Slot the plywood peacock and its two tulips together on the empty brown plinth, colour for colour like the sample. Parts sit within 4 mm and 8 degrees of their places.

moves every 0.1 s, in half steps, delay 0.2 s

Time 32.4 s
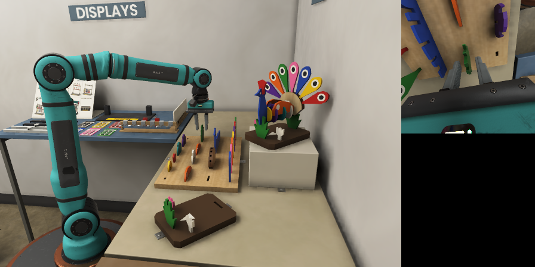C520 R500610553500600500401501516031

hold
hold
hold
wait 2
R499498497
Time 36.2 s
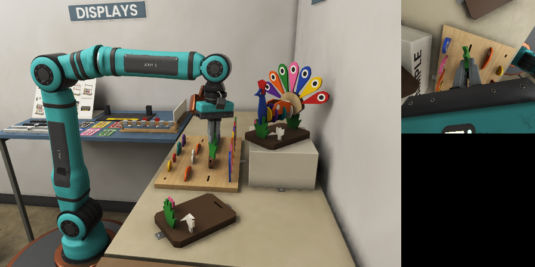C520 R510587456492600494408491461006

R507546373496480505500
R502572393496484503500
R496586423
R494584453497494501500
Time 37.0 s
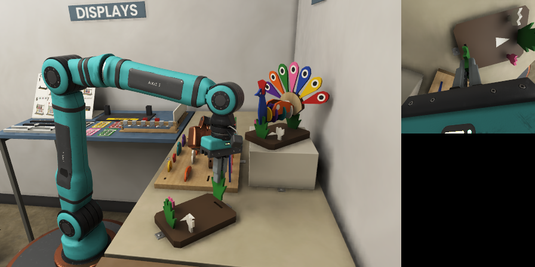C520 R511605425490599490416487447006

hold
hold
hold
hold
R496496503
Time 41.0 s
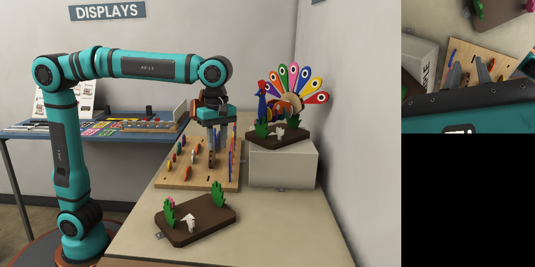C520 R512588457500600499406499465031

R505494648503528499500
R507494649503528499500
R507496649500526500500
R507496649500526500500
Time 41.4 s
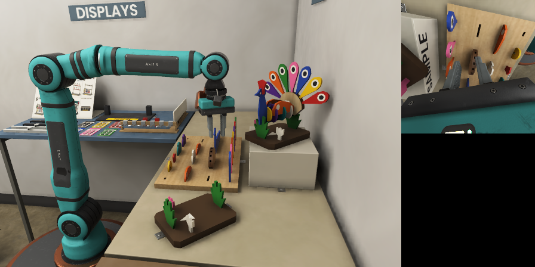C520 R513587482500600500402500481031

R506496647502526501500
R506498647503528499500
R506502647503528499500
R507516645501526498500
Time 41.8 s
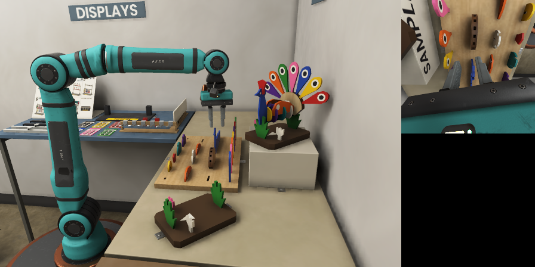C520 R515587506500600499400500496031

R506538638503526499500
R506568620503522499500
R504598595502518501500
R502614565502512501500
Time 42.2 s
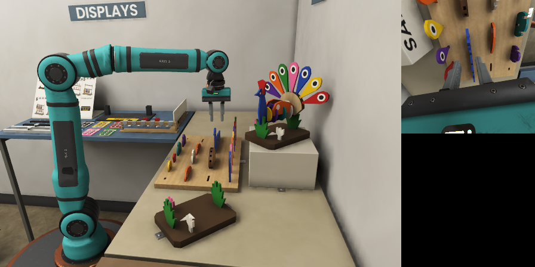C520 R516592529500600499401500511031

R500616538
R499598517
R497570505
R497540501
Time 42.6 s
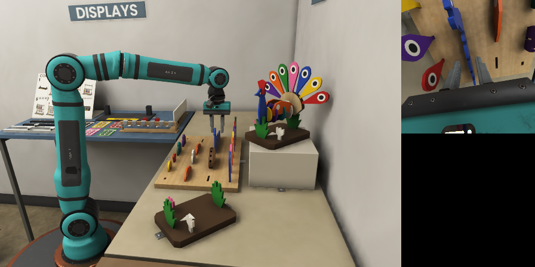C520 R516610537500600500401500516031

R498518499
hold
hold
hold
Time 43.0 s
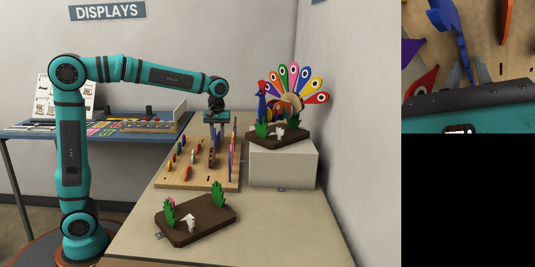C520 R516616537500600500401500516031

hold
hold
hold
R499498497
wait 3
R498498499498500499470
hold
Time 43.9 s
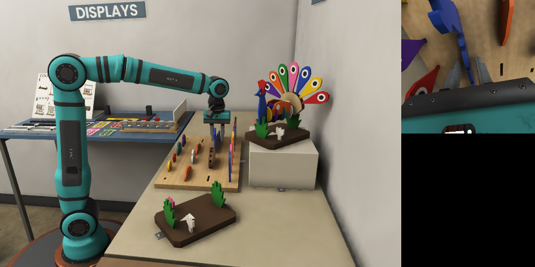C520 R516616537500600500401500516031

hold
hold
R498494499
R498474499
R498446499
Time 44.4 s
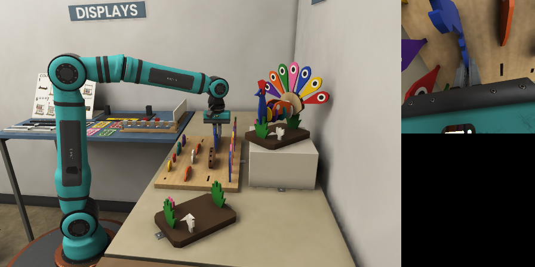C520 R516616537500600500401500516005

R496410489500502500500
R493388477500504500500
R488384446500510500500
R482400416500516500500
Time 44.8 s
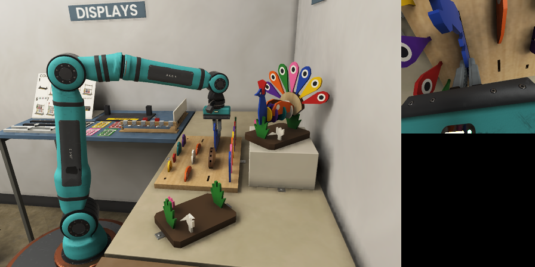C520 R516607536500600499401500517005

R478428388500522500500
R475456371500526500500
R473476361500528500500
R472484358500528500500
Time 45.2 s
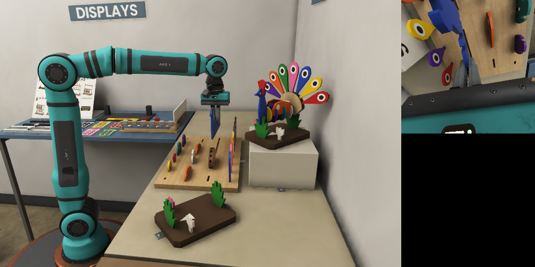C520 R514591522500600500403500526005

R471488356498528499500
R471490356498528499500
R471490356497528501500
R471490356497528501500
